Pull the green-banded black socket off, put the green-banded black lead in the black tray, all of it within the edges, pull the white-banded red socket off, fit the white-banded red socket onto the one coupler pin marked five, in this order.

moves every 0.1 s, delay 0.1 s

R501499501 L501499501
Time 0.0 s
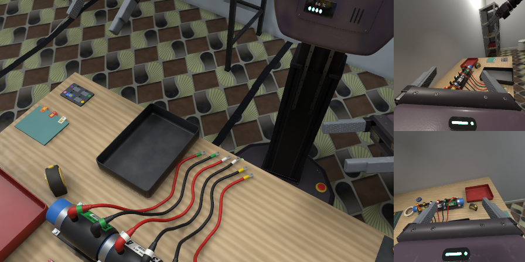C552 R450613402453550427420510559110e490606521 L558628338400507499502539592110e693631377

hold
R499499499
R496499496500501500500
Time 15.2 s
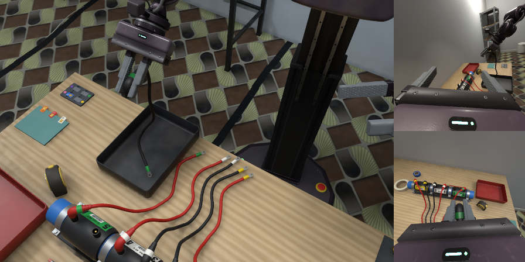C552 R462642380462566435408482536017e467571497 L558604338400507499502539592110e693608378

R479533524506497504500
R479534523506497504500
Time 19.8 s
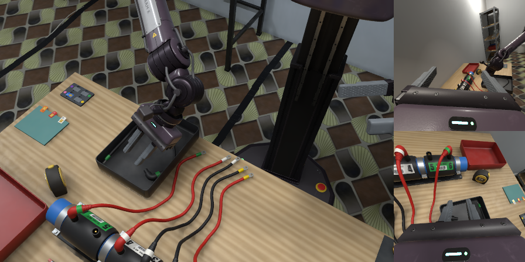C552 R462684370441573466432478570032e468615470 L558604339400507499502539592110e693608378

R500483453491497496500
R502491449492497497500
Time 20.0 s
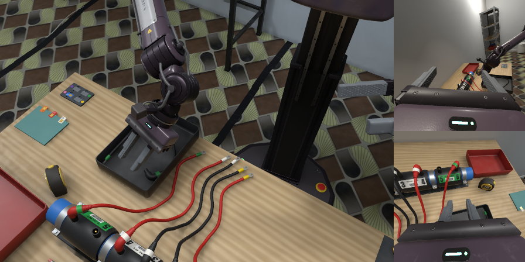C552 R461681360444573460430485569042e469618465 L558604338400507499502539592110e693608378

R503496448493497498500
R503498449494498498500
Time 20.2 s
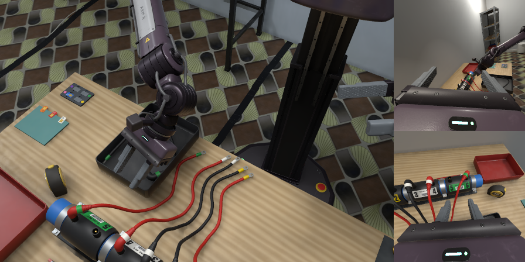C552 R462680345447571454428491568042e470620458 L558604338400507499502539592110e693608378

R503498450494498497500 L501499502
R503498454494498497500
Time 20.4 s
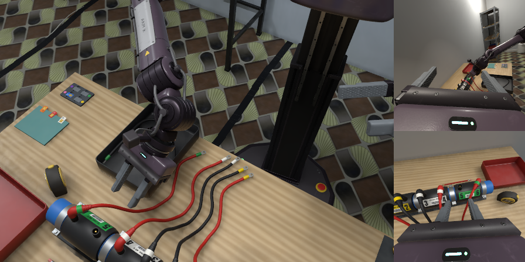C552 R462680333449570450427495568042e472622450 L558604338400507499502539592110e693608378

R503499460494498498500
R502499471496498499500
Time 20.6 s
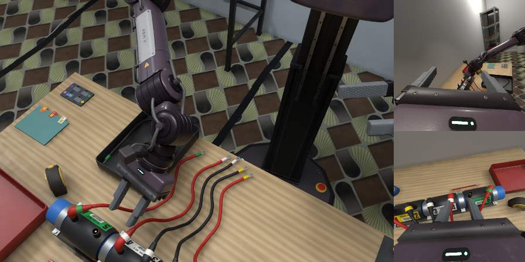C552 R463680325451569447426499567042e474623443 L558604338400507499502539592110e693608378

R501499483
R501499494499499500500
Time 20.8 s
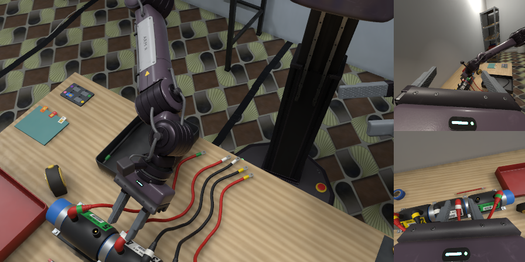C552 R463679322451569446426499567042e476623440 L558604338400507499502539592110e694608378

hold
hold
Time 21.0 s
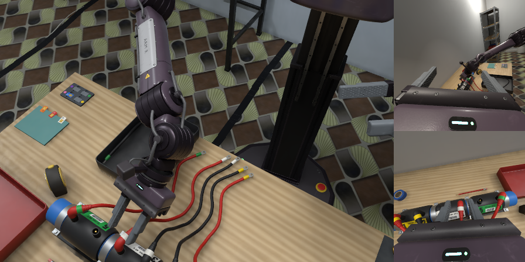C552 R463679322452568445425500566042e475623439 L558604338400507499502539592110e694607378

hold
hold
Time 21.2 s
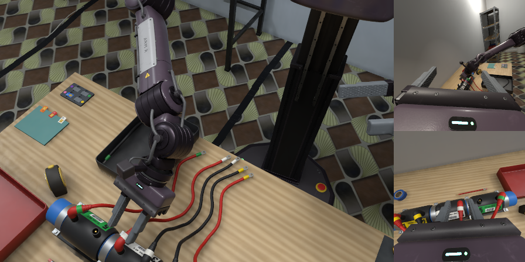C552 R463679322452568445425500566042e475623439 L558604338400507499502539592110e694607378

hold
R500500500
R499500500
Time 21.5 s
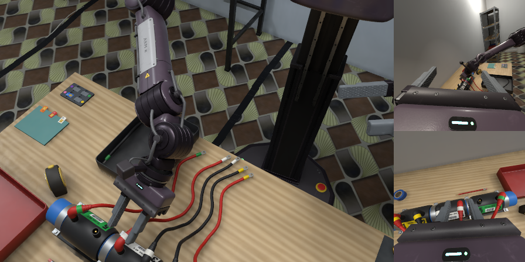C552 R463680322452568445425500566042e476623439 L558604338400507499502539592110e693608378

hold
hold
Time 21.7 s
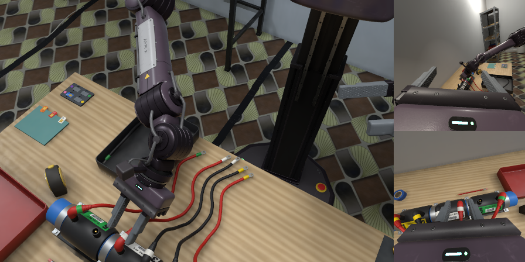C552 R462680321452568445425500566042e476623439 L558604338400507499502539592110e693608378

hold
R499503500
R497508498
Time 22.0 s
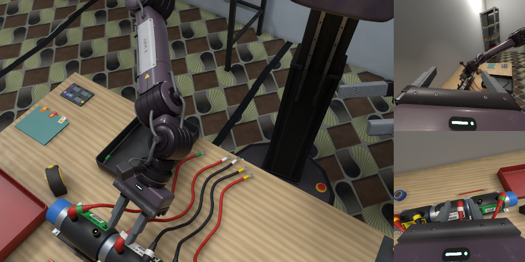C552 R462681321452568445425500566042e476623439 L558604338400507499502539592110e693608378

R496512496
R495515495
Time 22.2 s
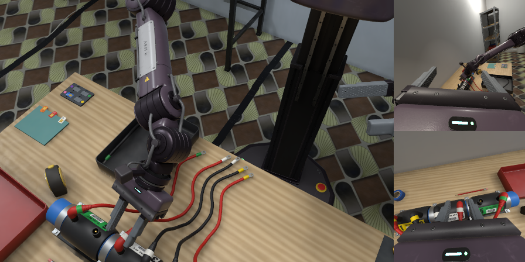C552 R461684320452568445425500566042e476623437 L558604338400507499502539592110e693608378

R494515495
R495514495
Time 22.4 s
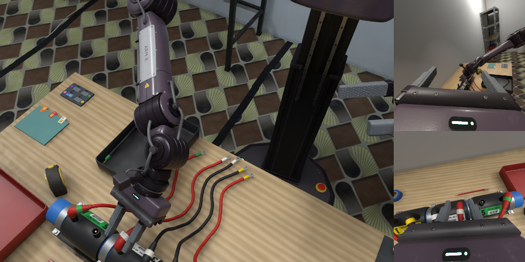C552 R459688318451568446425500566042e477623436 L558604338400507499502539592110e693608378

R496512496
R496509498
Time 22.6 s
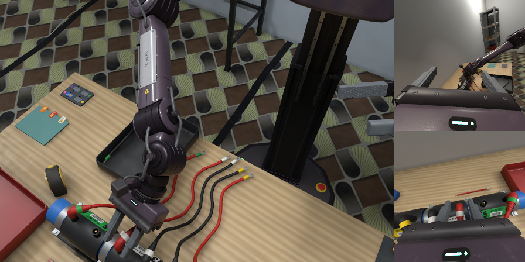C552 R459690317451568445425500566042e479624434 L558604338400507499502539592110e694608378

R498505499
hold
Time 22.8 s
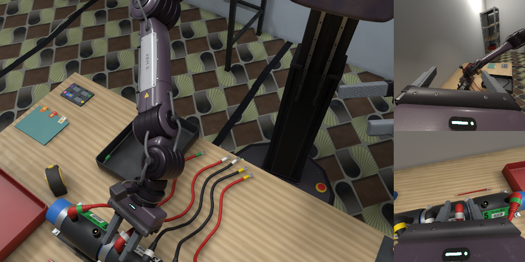C552 R458691317452568445425500566042e479624433 L558604338400507499502539592110e694608378

hold
R500499502500501500460
R500499502500501500460
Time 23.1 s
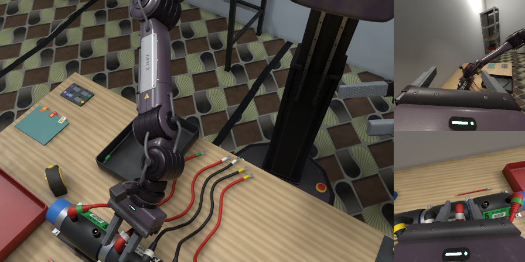C552 R458691317451568445425500566042e479624433 L558604338400507499502539592110e694607378

R500499501499500500460
R500499501
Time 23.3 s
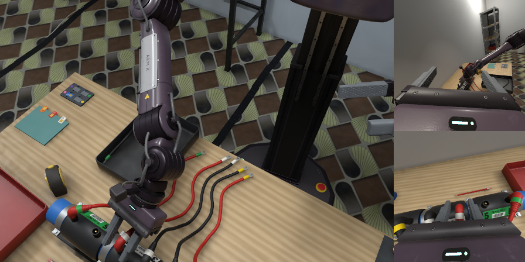C552 R458691317451568446425500567038e479624433 L558604338400507499502539592110e694607378

R500499502500500500469
R500499502
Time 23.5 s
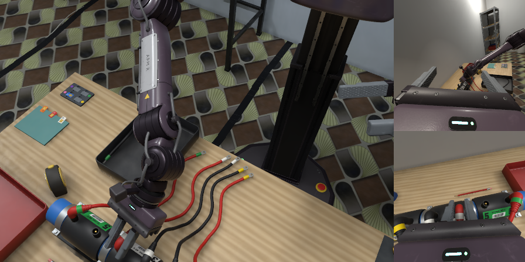C552 R458691317451568445425500567017e479624433 L558604338400507499502539592110e694608378

hold
hold
hold
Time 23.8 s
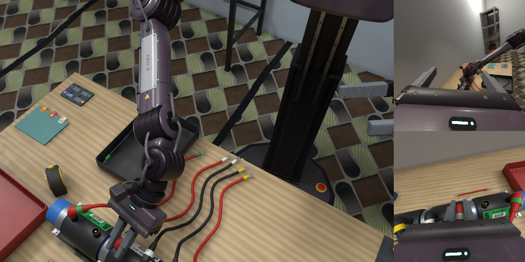C552 R458691317451568445425500567017e479624433 L558604338400507499502539592110e694608378

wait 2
R500496502
R500494502499500501500
R501491502
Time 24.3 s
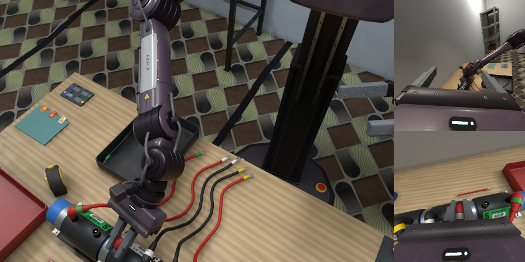C552 R458691317451568445425500566017e479624433 L558604338400507499502539592110e694607378

R501487502499500501500
R500482502
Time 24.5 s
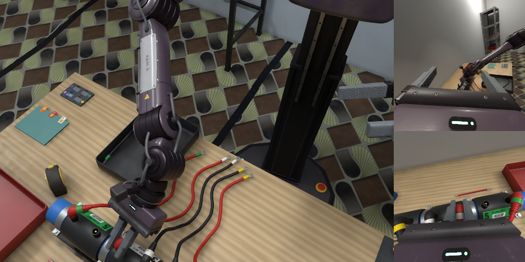C552 R458691317451568445425499566017e479624434 L558604337400507499502538592110e694607378

R499478503498501501500
R493479506499503501500
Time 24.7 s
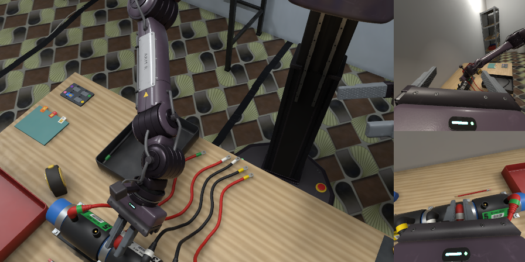C552 R458686317450567444426500567017e477623435 L558604338400507499502539592110e694607378

R487491510500504500500
R480498512501505499500
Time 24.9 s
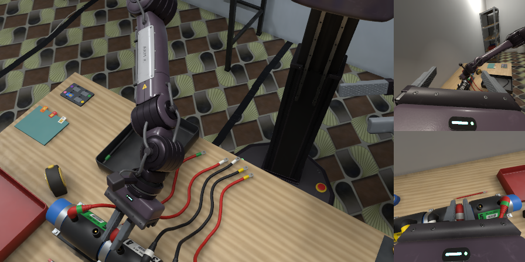C552 R455684320448566446428500569017e476622436 L559604339400507499502539592110e694607378

R475500515501506499500
R476500515501507499500
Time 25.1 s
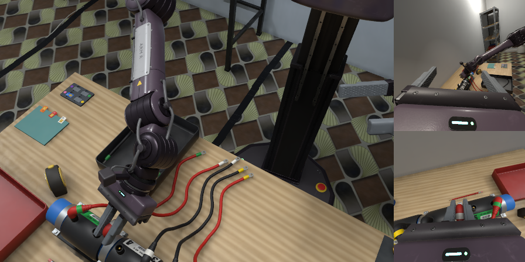C552 R450684322446567449431500572017e475622438 L558604338400507499502539592110e693608378

R481500515501506499500
R488501511
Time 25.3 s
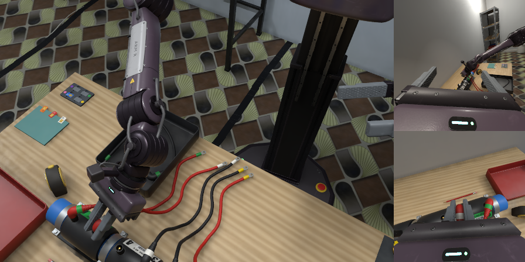C552 R445684325445568452435500576017e475622439 L558604338400507499502539592110e693608378

R495502505500501500500
R500502502
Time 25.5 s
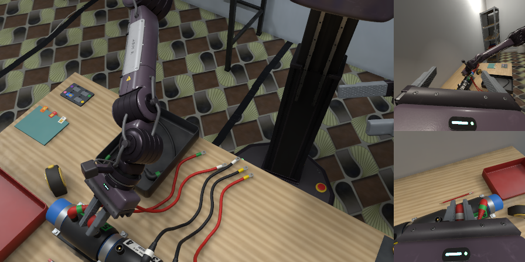C552 R444685327444568453435500576017e475622440 L558604338400507499502539592110e694607378

hold
hold
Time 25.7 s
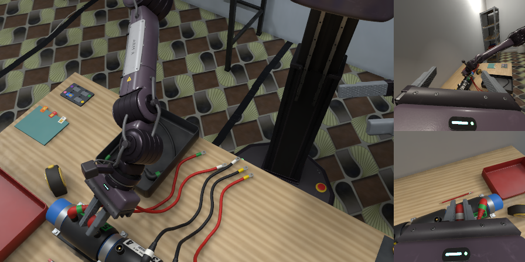C552 R444685327444568453435500576017e475622440 L558604338400507499502539592110e693608378

hold
R500499501
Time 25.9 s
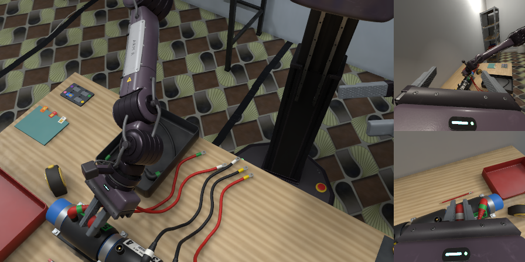C552 R444685326444568453435500576017e475622440 L558604338400507499502539592110e693608378

hold
hold
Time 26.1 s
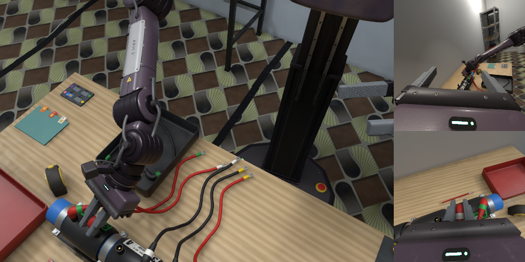C552 R444686327444568453435500576017e475622440 L558604338400507499502539592110e694608378

R501501501
R501503501
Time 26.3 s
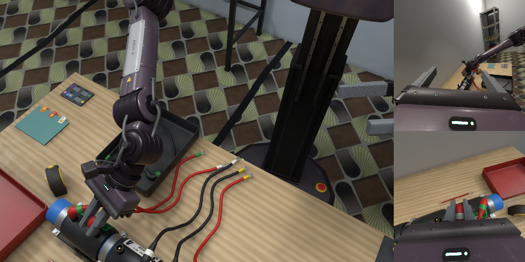C552 R444686327444568453435500576017e475622439 L558604338400507499502539592110e694608378

R501504501
R500503501
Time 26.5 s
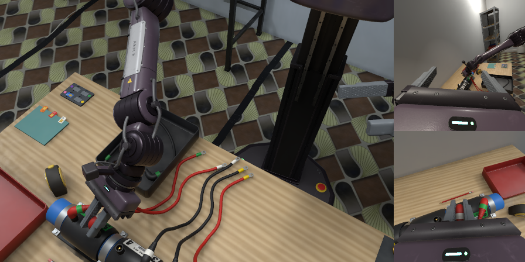C552 R444687326444568453435500576017e475622439 L558604338400507499502539592110e694608378

R500504502500500499500
R500503502
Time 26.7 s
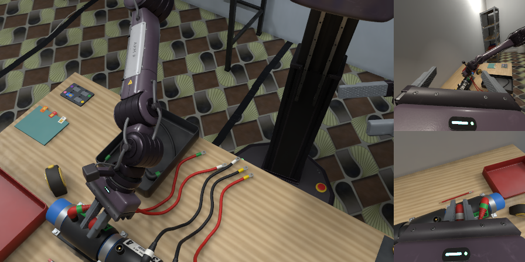C552 R444688327445569453435500576017e475622439 L558604338400507499502539592110e694608378

hold
hold
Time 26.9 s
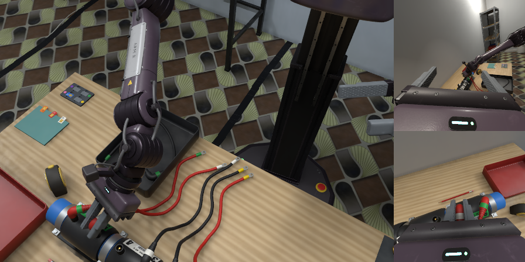C552 R444688326445569453435500576017e475622439 L558604338400507499502539592110e694608378

hold
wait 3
R501498502
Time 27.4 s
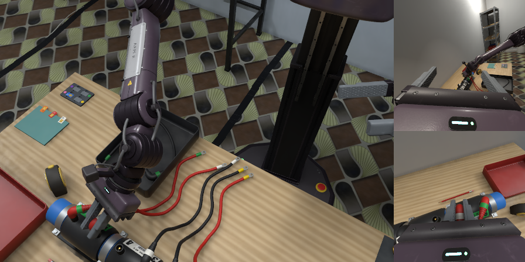C552 R444688327445569453435500576017e475622439 L558604338400507499502539592110e694608378

hold
hold
R501503501
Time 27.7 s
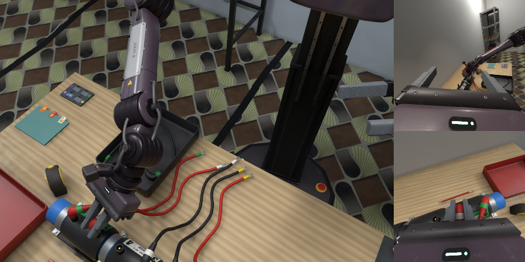C552 R444688327445569453435500576017e475622439 L558604338400507499502539592110e694608378

R501507501
R501509502501500500500
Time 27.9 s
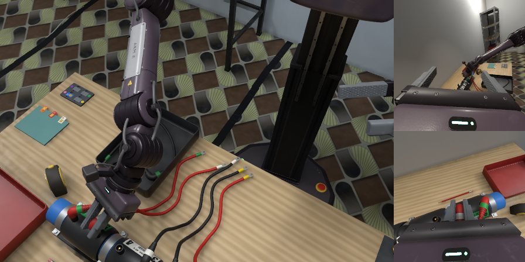C552 R444689327445568453435500576017e476623439 L558604338400507499502539592110e694607378

R501512502
R500514502502500499500
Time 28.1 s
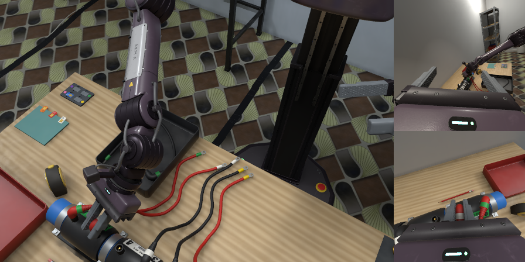C552 R444690327444568453436500576017e476623438 L558604338400507499502539592110e693608378

R500516502
R500516502
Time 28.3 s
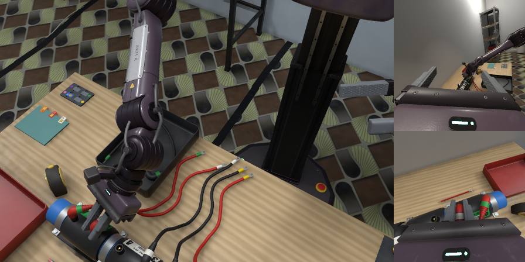C552 R444691327444569453436500577017e477623437 L559604339400507499502539592110e693608378

hold
R500509502
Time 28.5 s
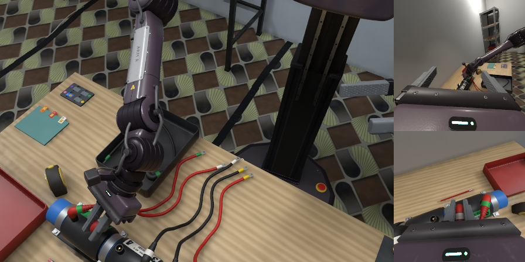C552 R444691326444569453436500577017e477623437 L559604339400507499502539592110e693608377

R500504502501500499500
R501499502500500500500
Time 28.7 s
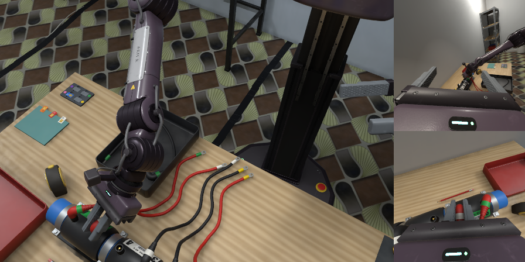C552 R444691326444569453436500577017e476623437 L559604338400507499502539592110e693608377

R501496502
R501495502
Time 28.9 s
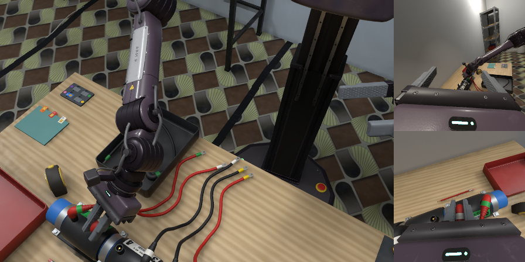C552 R444691326444569454436500576017e476623438 L558604338400507499502538592110e693608378

R501495502499500501500
hold
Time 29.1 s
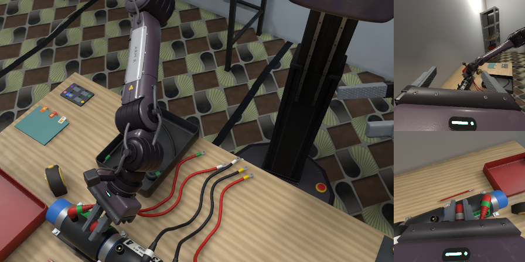C552 R444691326444569453435500576017e476623438 L558604338400507499502539592110e694607378

hold
R501496501
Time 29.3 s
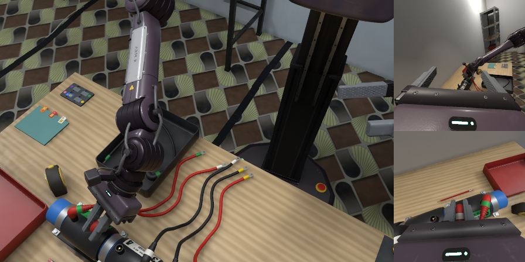C552 R444691326444568453435500576017e476623438 L558604338400507499502539592110e694607378

R501497501499500500525
hold
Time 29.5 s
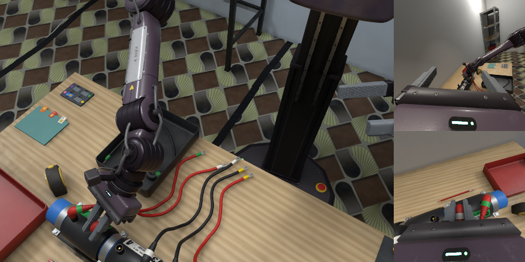C552 R444691326444568453435500576017e476623438 L558604338400507499502539592110e694607378

hold
hold
